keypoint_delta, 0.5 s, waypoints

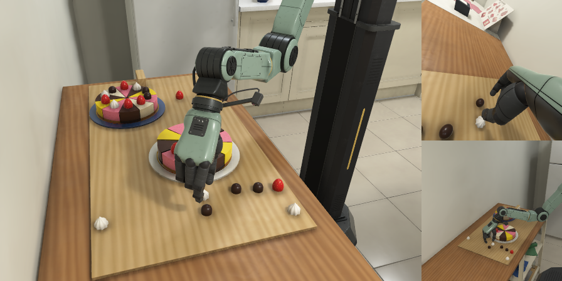R -9 503 590, 0 100 1, -33 1 -94, 24, tips 20 26 149, 19 86 150, 8 52 89, -14 49 79. Base. Camera 579, 1 55 84, 100 -1 0

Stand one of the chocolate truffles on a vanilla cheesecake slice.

R505511491497500492503498500t500500500i500499500m500500500r500500500 B501500500
